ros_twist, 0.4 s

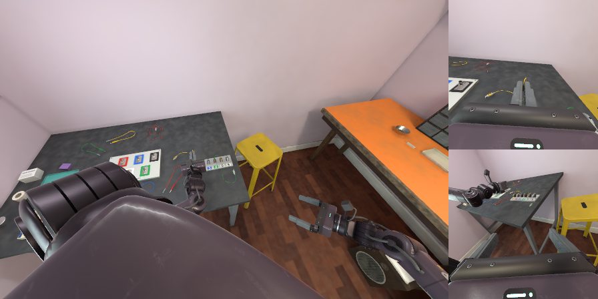R 440 -100 917, 3 92 -39, 97 -13 -22, 110. L 419 439 906, 69 71 -17, 72 -70 -1, 4. Base. Camera 117 41 1537, 52 34 -78, 55 -84 0

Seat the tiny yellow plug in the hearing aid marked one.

right_twist: {linear: {x: 0.000, y: 0.000, z: 0.000}, angular: {x: 0.00, y: 0.00, z: 0.00}}
right_gripper: {position: 0.110}
left_twist: {linear: {x: -0.008, y: -0.010, z: -0.121}, angular: {x: 0.06, y: -0.06, z: 0.00}}
left_gripper: {position: 0.000}
cmd_vel: {linear: {x: 0.000, y: 0.000}, angular: {z: 0.000}}
